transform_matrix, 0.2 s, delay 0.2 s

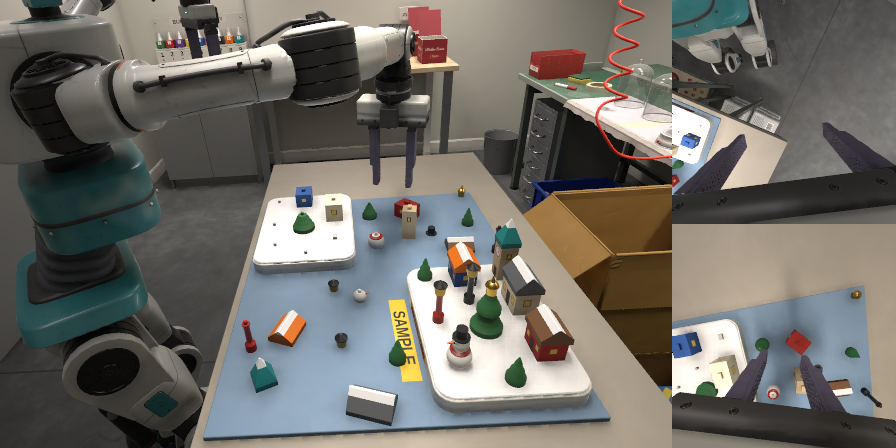R 557 -243 102, 1 2 -100, 62 -78 -1, 55. L 373 235 264, 0 0 -100, 0 100 0, 128. Base. Camera 42 -856 473, 45 74 -51, 83 -55 -6
right matrix: 0.785 0.620 0.012 0.557 0.619 -0.785 0.020 -0.243 0.022 -0.008 -1.000 0.102; gripper: 0.055
left matrix: -1.000 0.000 0.001 0.373 0.000 1.000 0.000 0.235 -0.001 0.000 -1.000 0.264; gripper: 0.128
base: 0.000 0.000 0.000

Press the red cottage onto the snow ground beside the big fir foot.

right matrix: 0.969 0.248 0.005 0.588 0.248 -0.969 0.000 -0.250 0.004 0.001 -1.000 0.074
left matrix: -1.000 0.000 0.000 0.373 0.000 1.000 0.000 0.235 0.000 0.000 -1.000 0.264
